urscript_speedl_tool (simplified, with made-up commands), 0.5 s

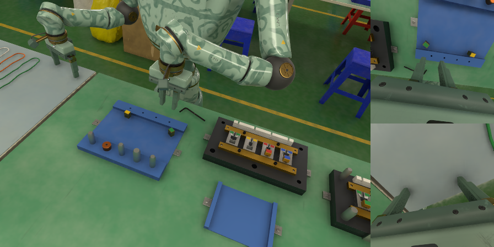R -411 631 851, 0 100 0, -80 0 60, 110. L 4 517 568, 0 100 0, -91 0 41, 30. Base. Camera 644, 8 73 68, 99 -11 0

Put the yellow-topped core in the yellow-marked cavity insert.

right: speedl(in_tool([0.000, 0.000, 0.000, 0.00, 0.00, 0.00]), a=5)
right: rq_move(0)
left: speedl(in_tool([0.025, 0.240, 0.058, 0.00, -0.01, 0.05]), a=5)
left: rq_move(186)
set_base([0.000, 0.000, 0.000])
